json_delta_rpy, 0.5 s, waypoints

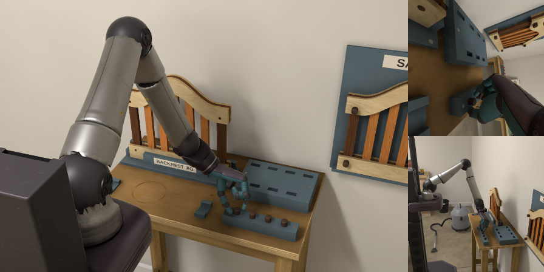R 467 -191 852, -42 -32 -85, 61 -79 0, 15, tips 15 26 125, 15 68 125, 6 44 74, -10 40 66, -21 39 60. Base. Camera -539 -475 1761, 79 29 -54, 34 -94 -2

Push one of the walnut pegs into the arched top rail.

{"arm": {"position": {"x": 0.4, "y": 0.0, "z": -2.2}, "grip": 0.03, "thumb": {"thumb_x": 0.1, "thumb_y": 9.7, "thumb_z": 0.0}, "index": {"index_x": 0.1, "index_y": -7.0, "index_z": 0.1}, "middle": {"middle_x": -0.2, "middle_y": 0.1, "middle_z": 0.1}, "ring": {"ring_x": -0.1, "ring_y": 0.1, "ring_z": -0.3}, "little": {"little_x": -0.1, "little_y": -0.3, "little_z": -0.3}}, "base": {"forward": 0.3, "left": 0.3, "turn_left": 0.0}}
